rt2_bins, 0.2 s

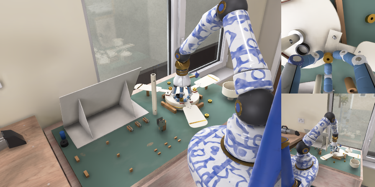R 503 -147 102, 0 -1 -100, -73 68 0, 25, tips 0 -20 147, 18 10 146, -18 11 146. Base. Camera -174 554 733, 72 -47 -52, -58 -81 -8

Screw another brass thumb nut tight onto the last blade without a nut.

0 129 128 129 129 128 189 226 128 129 128 127 128 128 129 128 128 128 128 128
